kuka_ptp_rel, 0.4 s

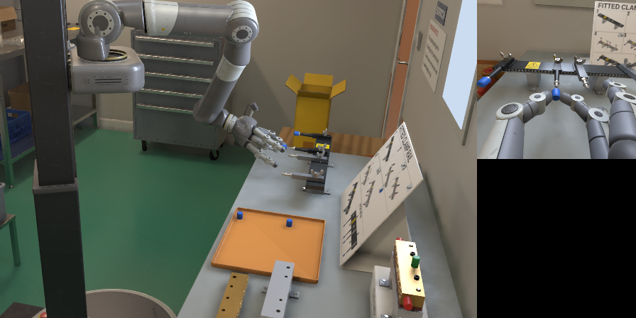R joints 10 85 30 110 69 -119 109, 642 22 84, 82 -47 -33, -50 -87 0, 11, tips 0 -19 176, 30 94 177, 0 15 178, -30 94 177. Torso joints 985. Base. Camera -48 -1534 730, 30 87 -38, 95 -31 5

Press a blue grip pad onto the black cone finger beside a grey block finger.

PTP_REL {A1 -0.11, A2 0.27, A3 0.52, A4 -2.32, A5 1.28, A6 1.15, A7 -1.23}
GRIP(0.0)
